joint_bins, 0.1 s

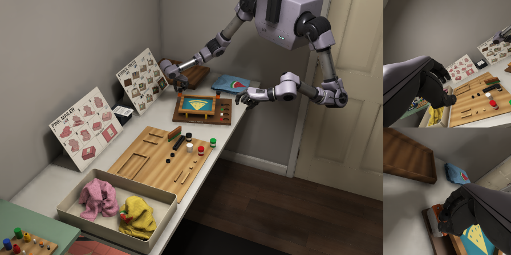R joints 13 27 54 19 -107 167, 288 -540 100, 0 0 -100, -100 5 0, 37, tips 15 20 124, 23 72 125, 5 72 125, -11 40 61, -27 38 55. L joints -9 30 136 64 -57 -25, 434 181 411, 35 -41 -84, -54 65 -54, 40, tips 15 -19 124, 23 -74 126, 5 -74 125, -11 -40 66, -27 -38 59. Torso joints 763. Base. Camera 1602 1328 1450, -49 -65 -59, -80 60 1

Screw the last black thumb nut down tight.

118 123 142 104 133 96 97 128 128 128 128 128 128 128 128 128 128 128 128 128 128 128 128 128 128 128 128 128 106 128 128 128 128 128 128 128 128 128 128 128 128 128 128 128 128 128 128 128
